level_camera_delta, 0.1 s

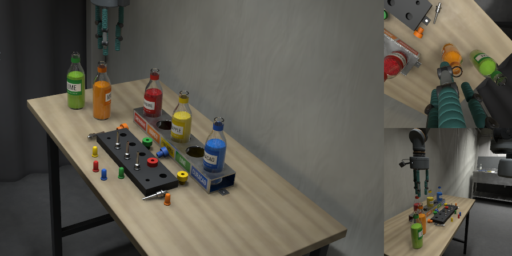R -202 634 1586, 1 100 0, -91 1 -42, 45. Camera 883, 4 49 87, 100 -9 0

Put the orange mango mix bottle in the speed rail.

R484517511500495500500
